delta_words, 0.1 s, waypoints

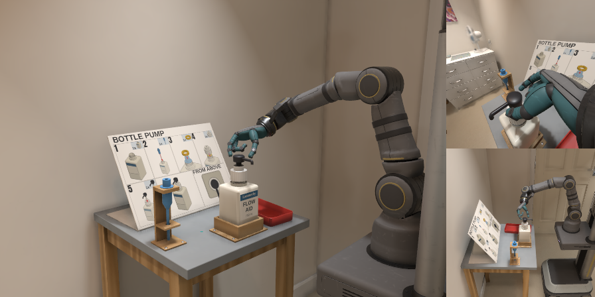R 48 236 1094, -23 64 -73, -96 0 30, 30, tips 12 10 104, 13 68 105, 5 36 63. Base. Camera 1263, 0 20 98, 100 0 0

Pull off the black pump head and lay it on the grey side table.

R left 2 down 6 near 6 tipaway 0 close 11t500510500i500491500m500500500 B500500500
